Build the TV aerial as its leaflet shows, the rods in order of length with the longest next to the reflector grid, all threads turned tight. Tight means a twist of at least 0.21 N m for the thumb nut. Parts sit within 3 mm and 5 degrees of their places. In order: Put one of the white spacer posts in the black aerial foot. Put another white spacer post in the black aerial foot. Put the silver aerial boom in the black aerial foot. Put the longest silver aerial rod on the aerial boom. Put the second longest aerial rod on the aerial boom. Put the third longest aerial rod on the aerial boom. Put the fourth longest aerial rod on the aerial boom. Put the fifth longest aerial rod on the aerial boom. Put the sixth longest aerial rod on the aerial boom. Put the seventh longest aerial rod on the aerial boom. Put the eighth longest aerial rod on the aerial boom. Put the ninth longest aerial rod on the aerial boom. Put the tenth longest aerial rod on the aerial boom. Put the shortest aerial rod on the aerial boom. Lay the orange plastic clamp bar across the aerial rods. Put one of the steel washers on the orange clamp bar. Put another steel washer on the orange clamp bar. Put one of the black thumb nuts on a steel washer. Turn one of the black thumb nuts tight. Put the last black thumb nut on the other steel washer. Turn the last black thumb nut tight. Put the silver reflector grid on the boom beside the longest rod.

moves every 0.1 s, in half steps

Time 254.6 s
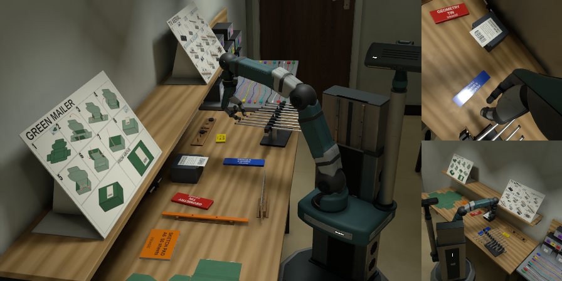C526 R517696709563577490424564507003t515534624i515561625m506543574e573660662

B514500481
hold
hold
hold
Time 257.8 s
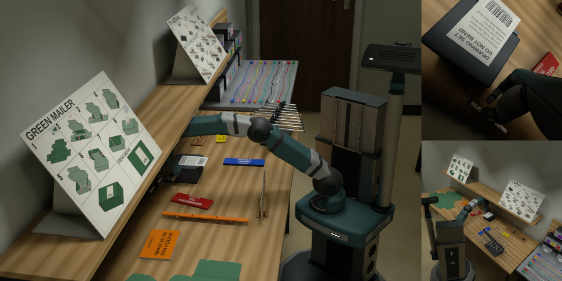C526 R433740662442579519575561475003t515534624i515560625m506543574e531683646

hold
hold
hold
R495510503500502500500
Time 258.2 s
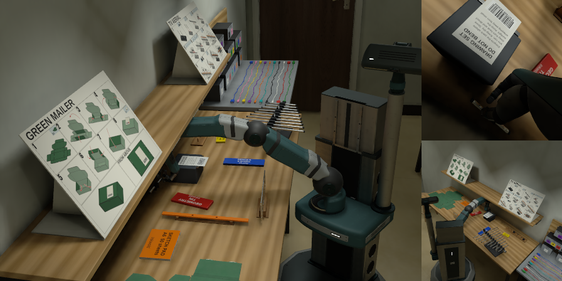C526 R433740663443580519576560475003t515534624i515560625m506543574e528688647

R489518505
R484522506500502500500
R486518504
R492510503
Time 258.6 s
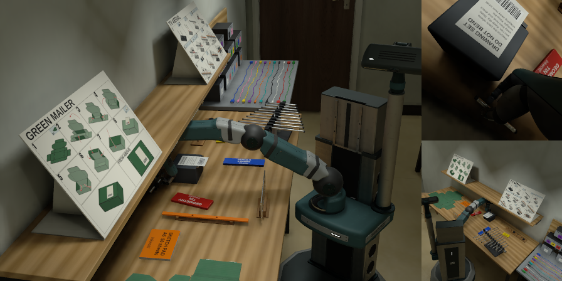C526 R430744664443580520576560474003t515534624i515560625m506543574e525692647

R497504502
hold
hold
Rt500505500i501495500
hold
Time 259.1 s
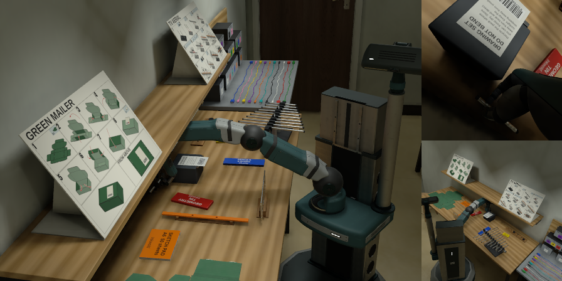C526 R430744664443580520575560474000t515536624i516558626m506543574e525692647

Rt500505500i501495500
Rt500501500i500498500
Rt500504498i500495498m500500499
Rt501508497i501492497m500500497
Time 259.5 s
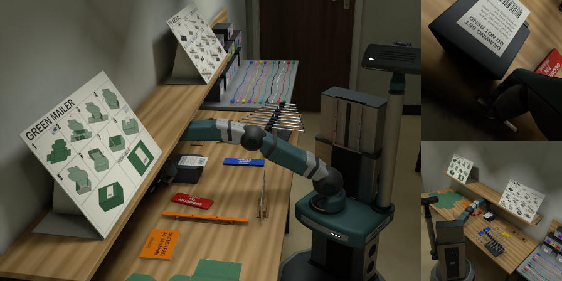C526 R430744664443580520575560474000t515537624i516556625m506543574e525692647

R500498500501502502500
R499486496501506512500t500508498m500500497
R499474491502510525500m500500497
R510478479501520538500t501508498m500500497
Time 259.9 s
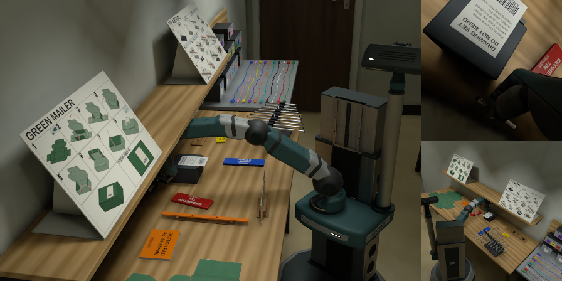C526 R429741663435572524566569471000t515537624i516556625m506544570e529686646

R522490471498530547500m500500497
R544486458490540550500
R568470447481550547500m500500497
R585460443472560533500
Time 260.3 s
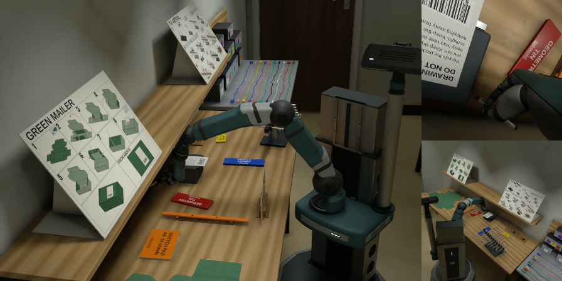C526 R439735655425551541528581449000t515538624i516556625m506544567e551666642

R592456443463564517500
R590454452461566502500m500500497
R586452457459568493500
R581452463462568487500
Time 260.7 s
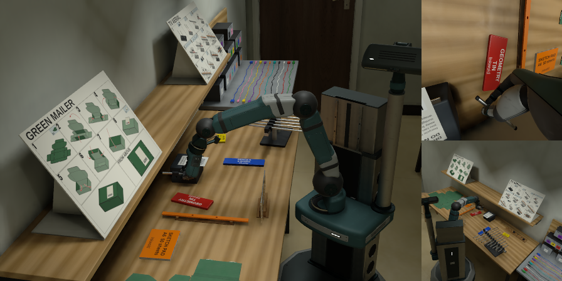C526 R459726646447563557494564424000t515538624i516556625m507544564e570658639

R576452466466568482500m500501498
R573450473468570478500
R571450477470570477500
R570450479474572476500
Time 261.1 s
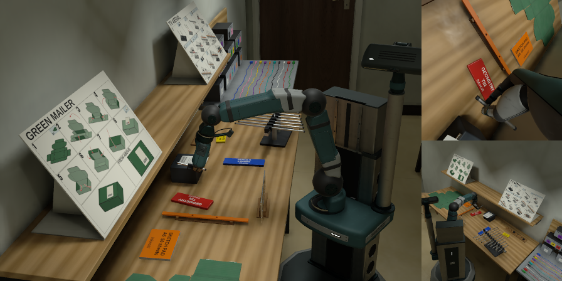C526 R475717641485581557463549421000t515538624i516556625m507545562e578656639

R569450480478572474500
R567450484481574475500
R566450487485574474500
R565452490488574475500
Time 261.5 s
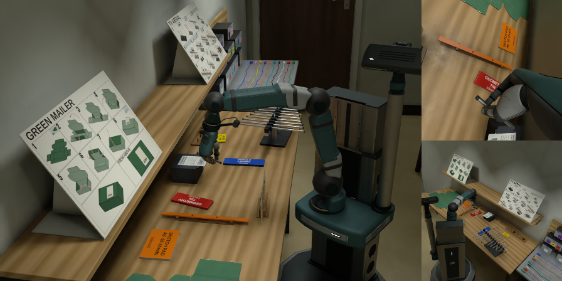C526 R491707637526586543435549442000t515538624i516556625m507545562e581655639

R561454490491572475500
R556460494494566477500
R547466495497556481500
R538472496499544484500
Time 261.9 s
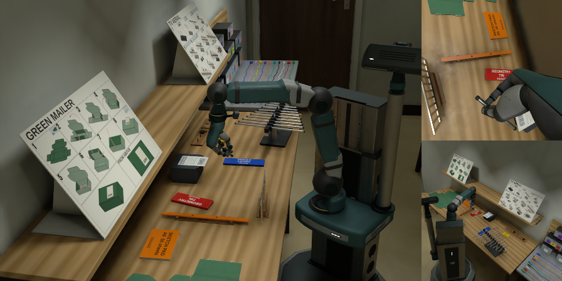C526 R503699635553582521423557471000t515538624i516556625m507545562e584655639

R529480497499534488500
R518488498500522493500
R509494499
hold
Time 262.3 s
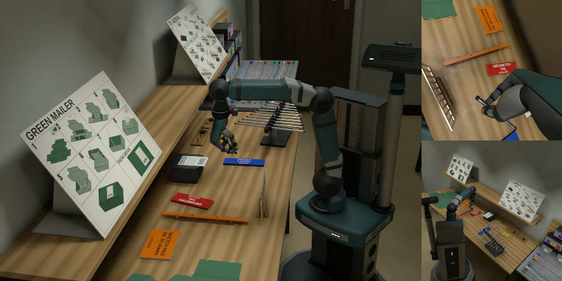C526 R506696634558580514422560481000t515538624i516556625m507545562e585655639

hold
hold
B496500505
B485500520
R502500499 B471499541
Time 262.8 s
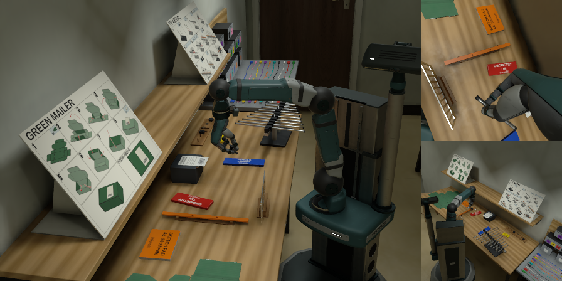C526 R508697634558580515423560480000t515538624i516556625m507545562e586655640

B460498559
B456497564
R500500500 B460498557
B470498543
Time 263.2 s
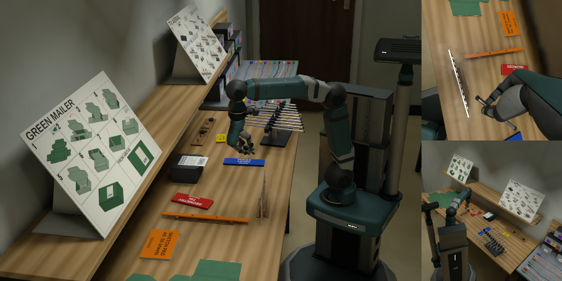C526 R523696632555580524427560468000t515538624i516556625m507545562e599655650

B484499524
R497500499 B490499508
B484499498
B469499497
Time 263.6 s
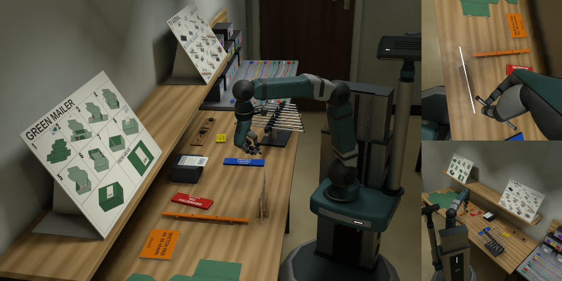C526 R527697632554580527428560465000t515538624i516556625m507545562e603655655

B454499498
B444499499
B438500499
B436500498
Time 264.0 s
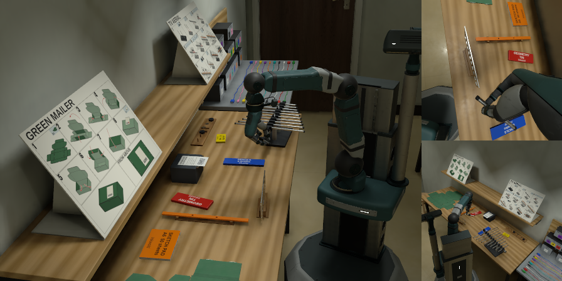C526 R539696651554580526428560465000t515538624i516556625m507545562e615655673

B437500499
B444499500
B453499500
Rt502508497 B465500499
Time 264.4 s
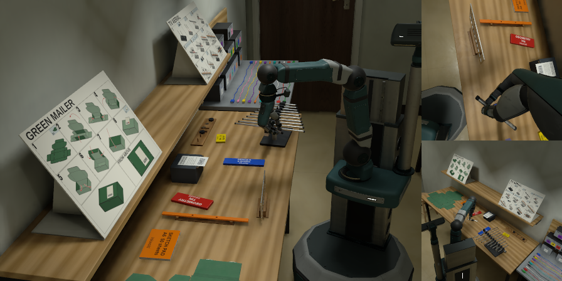C526 R552696671554580526428560465000t515538624i516556625m507545562e627655693

B480500498
B493500497
B500500494
B501500486
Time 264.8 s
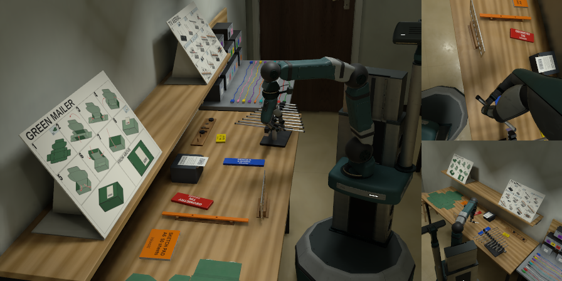C526 R554696676554580526428560466000t515538624i516556625m507545562e630655697

B501500477
R498500501 B500500467
B500500459
R499500503 B500500451
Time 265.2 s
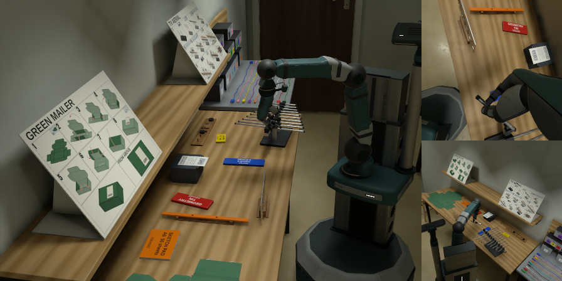C526 R551696685556580521425560472000t515538624i516556625m507545562e628655699

B500500444
B500500437
B500500431
B500500426
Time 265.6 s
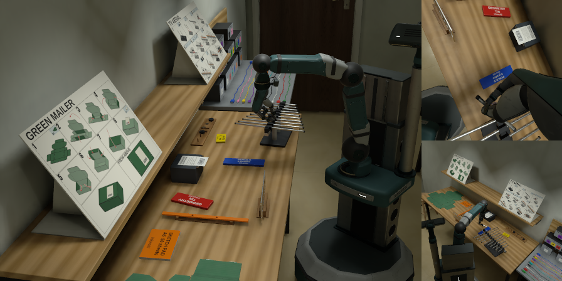C526 R548696702559580511421560486000t515538624i516556625m507545562e626655702

B500500422
R501500502 B500500418
B500500415
B500500413
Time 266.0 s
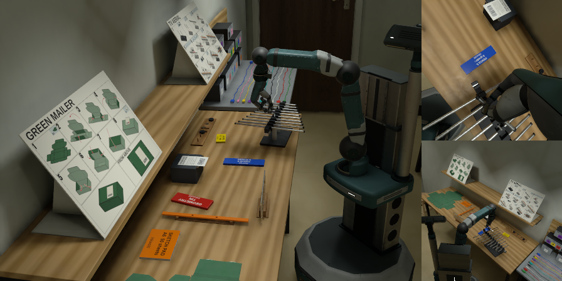C526 R548696726560580497420560504000t515538624i516556625m507545562e625655708

B500500412
B500499412
B500499413
B500499415
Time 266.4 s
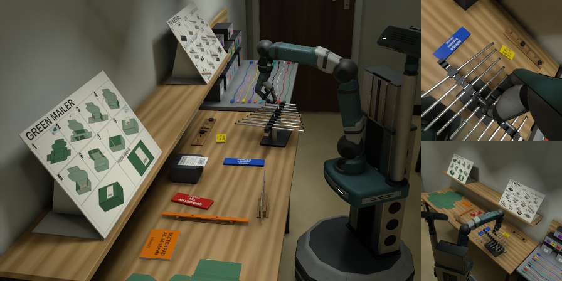C526 R555696750557580482424560524000t515538624i516556625m507545562e624655714

B500499418
B500499422
B499499426
B499499431
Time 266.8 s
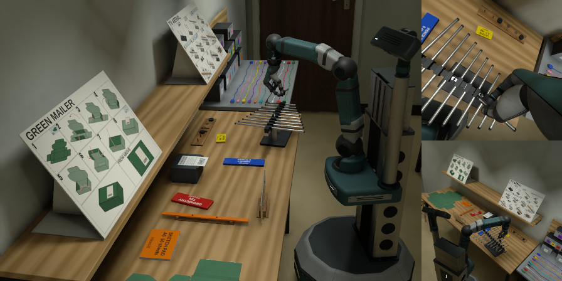C526 R566696770552580470431560540000t515538624i516556625m507545562e625655719

B500499437
B500499445
R497500499 B500499453
B500499460
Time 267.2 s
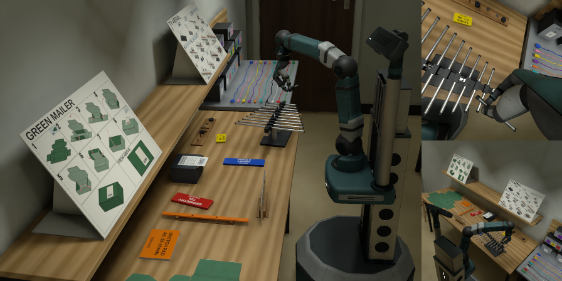C526 R576696783546580461439560551000t515538624i516556625m507545562e627655723

B500499467
B499499476
B499499485
R499500498
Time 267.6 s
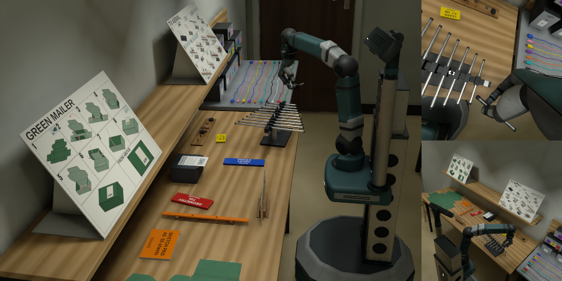C526 R582696788543580458443560556000t515538624i516556625m507545562e628655724

hold
hold
hold
hold
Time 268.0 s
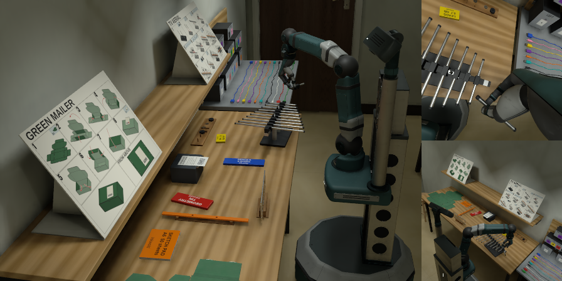C526 R582696788543580458443560556000t515538624i516556625m507545562e628655724

R492502506499518498500 B500500500
R483506511496536498500
R473512518494556494500
R469514518493568493500
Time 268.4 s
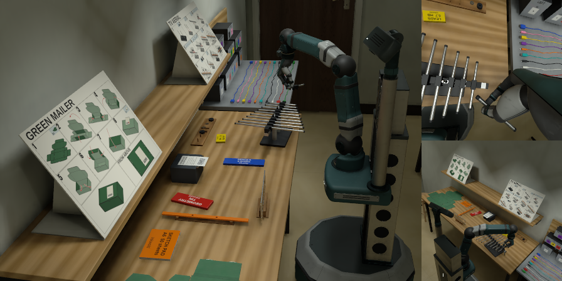C526 R579698790534578447458563566000t515538624i516556625m507545562e625655728

R466516521494576492500
R465516519496578491500
R465520519498576489500
R466526518498570489500
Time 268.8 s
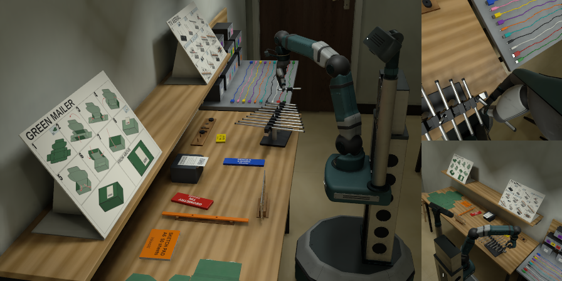C526 R570701793506575434501566575000t515538624i516556625m507545562e621657734

R473536513498560489500
R478544510499548491500
R486546504499528496500
R494540502
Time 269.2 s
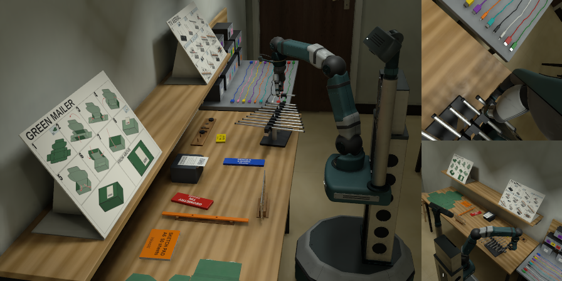C526 R565709796488574434530566569000t516538624i516556625m507545562e618658737

R500524500500502500500
R500510500
hold
hold
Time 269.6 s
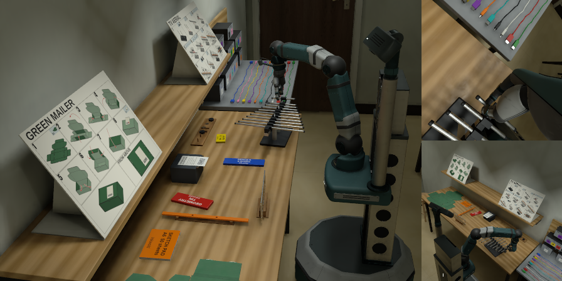C526 R565713796487574434531566568000t516538624i516556625m507545562e618658737

R500500500
R500502500
R500506500
R500510500
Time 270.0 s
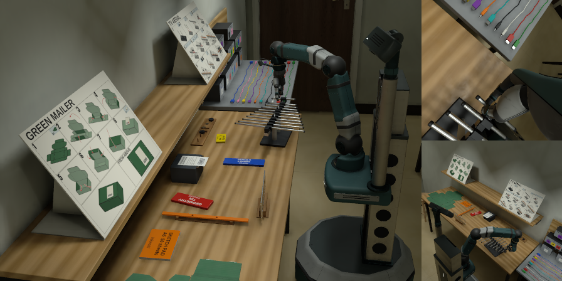C526 R565713796487574434531566568000t516538624i516556625m507545562e618658737

R500510500
R500510500
R503508501
R503504501500502500500
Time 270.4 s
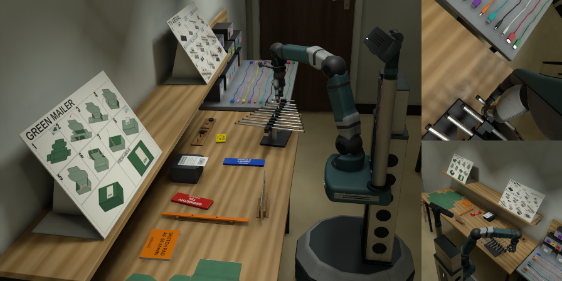C526 R565715796487574434531566568000t516538624i516556625m507545562e618658737

R502502499
R499502498500500500500
R499504498
R498504497
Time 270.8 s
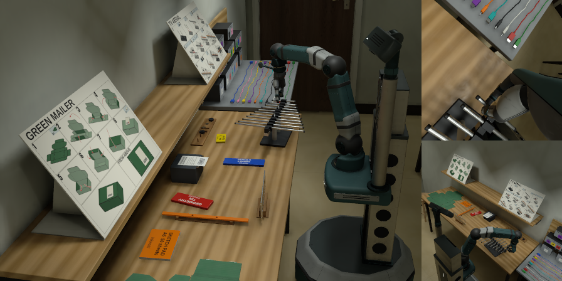C526 R565716795487574434531566568000t516538624i516556625m507545562e618658737

R499502498
R500502500
hold
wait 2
Rt500504499i500496499
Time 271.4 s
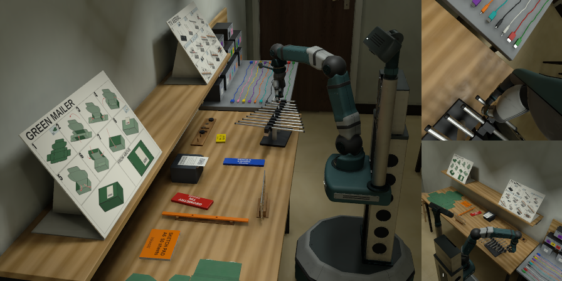C526 R565716795487574434531566568000t516538624i516556625m507545562e618658737

Rt499500500i500499500
Rt500498500i500502500
Rt501497500i500503500
hold
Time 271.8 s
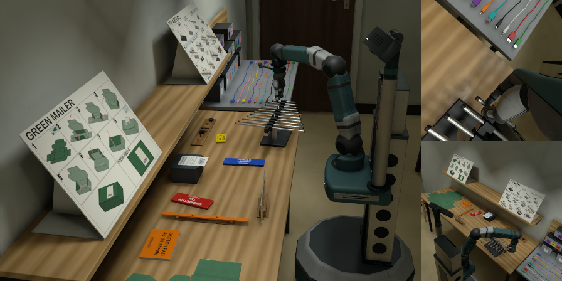C526 R565716795487574434531566568001t515535624i516558625m507545562e618658737

hold
Rt500499500i500502500m500500502
Rm500499507
Rm500499505
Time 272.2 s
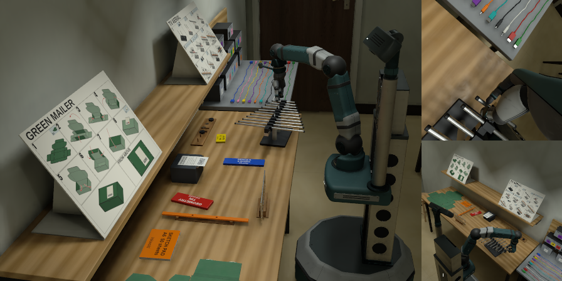C526 R565716795487574434531566568003t516534624i516560626m507544565e618658737

Ri499500500m500499508
hold
Rt499499500m500500505
hold
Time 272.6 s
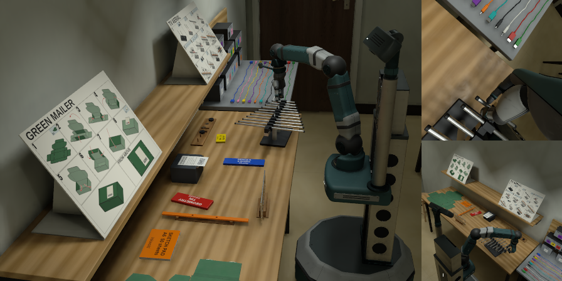C526 R565716795487574434531566568003t516534624i515560626m507543573e618658737

R500488507t500492500i500507500
R504468521500504500500
R494450506502494503500t500494500
R474442462507470507500
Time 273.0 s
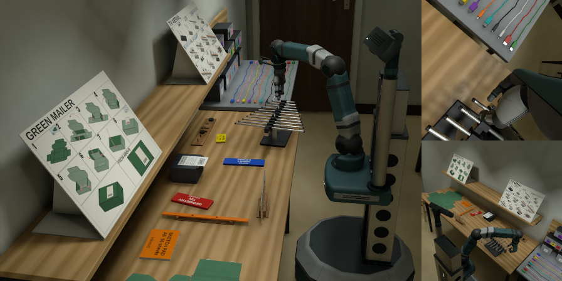C526 R565711798487574434530566569013t515527624i516567626m507544574e618659738

R454448417511448512500
R445462392513436516500
R442476385513430516500
R442486378513428516500
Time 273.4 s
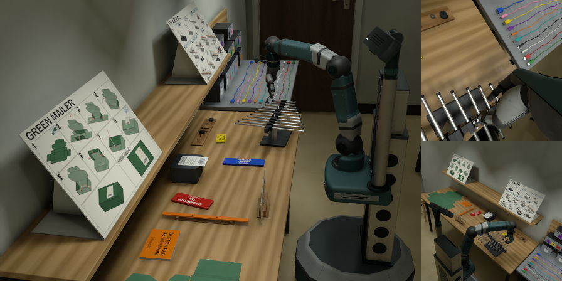C526 R555703778506579440493561579014t515526624i516567626m507544574e622656726

R442494378513428516500
R443500375513428516500
R442504373512426514500
R442506373512426514500
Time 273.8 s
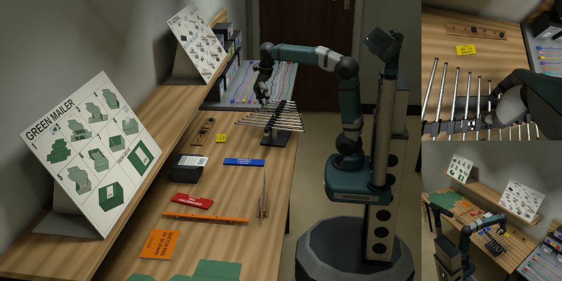C526 R544702754526586456447551568014t515526624i516567626m507544574e627654719

R442510370513428516500
R443512368511430517500
R444516366511430517500
R444518366511430517500
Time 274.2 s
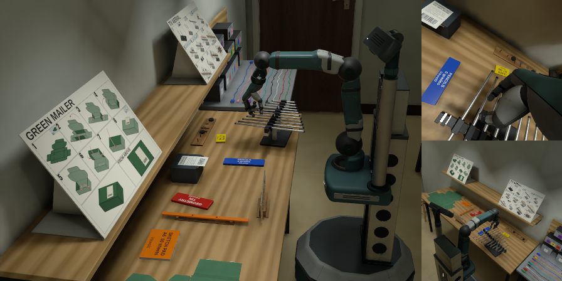C526 R533705729533592479415539536014t515526624i516567626m507544574e629654716

R448518364509432518500
R448520364509436518500
R450522365509438518500
R452522366509438521500
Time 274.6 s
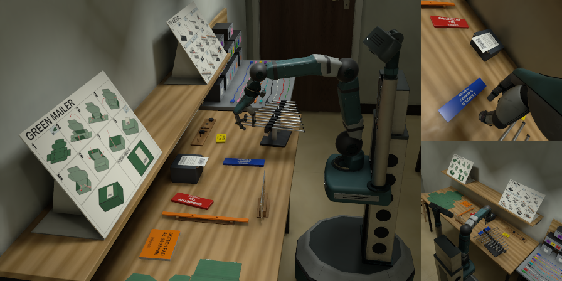C526 R523709705527596501404527495014t515526624i516567626m507544574e625655715

R452524366509440521500
R453524368509444521500
R454526370507446522500
R457526370508448523500
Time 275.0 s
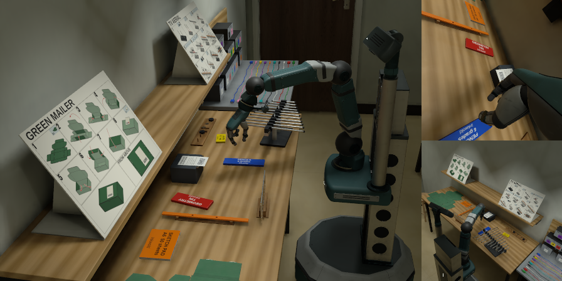C526 R512713680510598516411516458014t515526624i516567626m507544574e617656711

R455526371508450523500
R455528371508452523500
R455530371508454523500
R456530373508456523500
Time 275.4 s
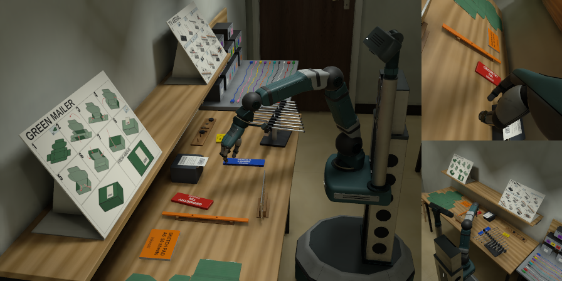C526 R502719655488597522429507430014t515526624i516567626m507544574e607659703

R455532376508458526500
R455532376508460526500
R457534377508462526500
R457536377508462526500
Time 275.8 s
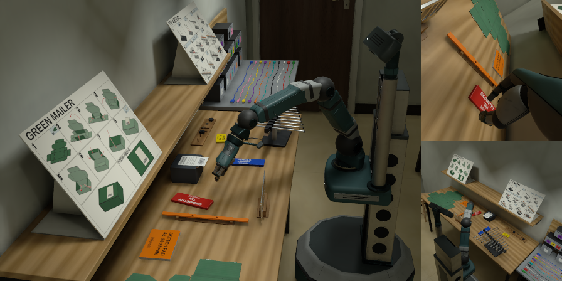C526 R492724631465591522451502413014t515526624i516567626m507544574e596666692

R457536382507464529500
R459536388506468527500
R463538402506474523500
R469538417504478521500
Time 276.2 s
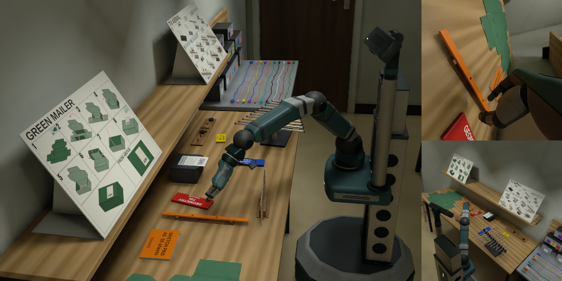C526 R482731608446583516471500404014t515526624i516567626m507544574e587677681

R477536441503484515500
R488536465501492509500
R496528483501496504500
R499514496
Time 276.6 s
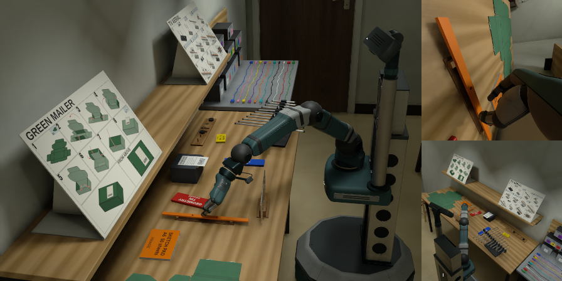C526 R479738600439578513479500402014t515526624i516567626m507544574e583683676

R500504500
hold
hold
R500512500
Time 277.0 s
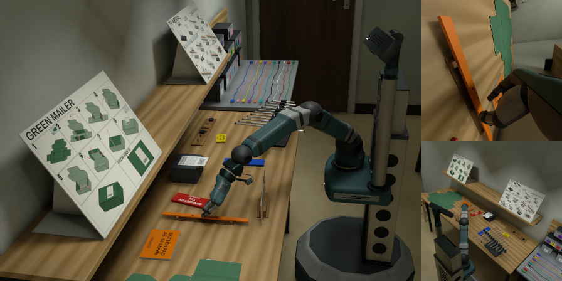C526 R479738600439578513479500402014t515526624i516567626m507544574e583683676

R501524502
R499528503
R498522501
R500514500
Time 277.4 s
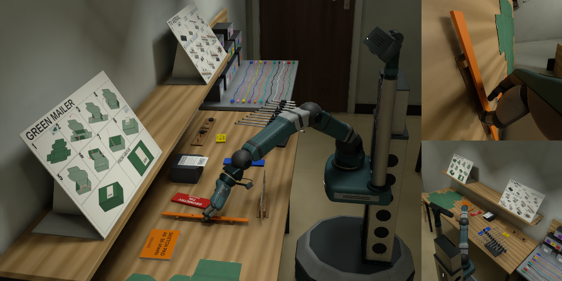C526 R479744600439578513479500402014t515526624i516567626m507544574e583684675

hold
hold
hold
Rt500505500i500494500
hold
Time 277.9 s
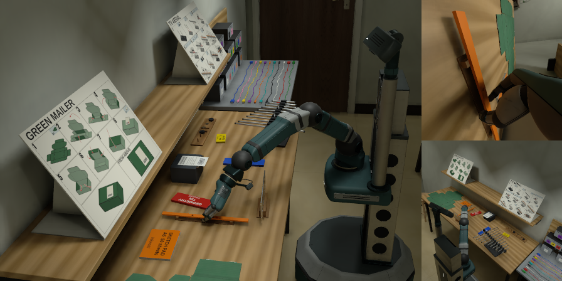C526 R479744600439578513479500402011t515528624i516565626m507544574e583684675

Rt500505500i500494500
Rt500504500i500494500
Rt500504500i501494500
Rt500499500i500498499
